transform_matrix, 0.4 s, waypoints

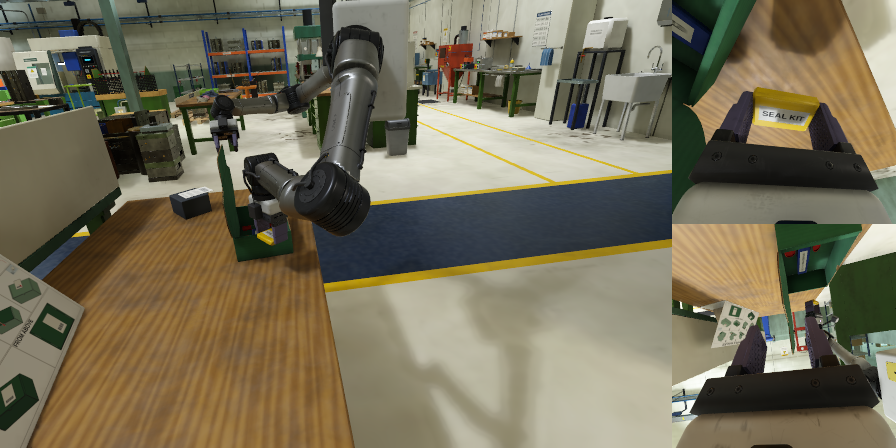R 492 -156 1063, -18 71 -68, -97 -24 1, 50. L 278 261 921, 0 0 -100, -70 71 0, 69. Base. Camera 77 1099 1332, 3 -90 -43, -100 -1 -6
right matrix: 0.157 -0.971 -0.180 0.492 -0.662 -0.239 0.710 -0.156 -0.732 0.007 -0.681 1.063; gripper: 0.050
left matrix: -0.714 -0.700 0.001 0.278 -0.700 0.714 0.004 0.261 -0.004 0.002 -1.000 0.921; gripper: 0.069
base: 0.000 0.000 0.000

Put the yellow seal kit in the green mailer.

right matrix: 0.157 -0.971 -0.179 0.492 -0.662 -0.238 0.710 -0.157 -0.733 0.007 -0.681 1.064
left matrix: -0.961 -0.278 -0.001 0.300 -0.278 0.961 0.002 0.109 0.000 0.002 -1.000 0.911; gripper: 0.059
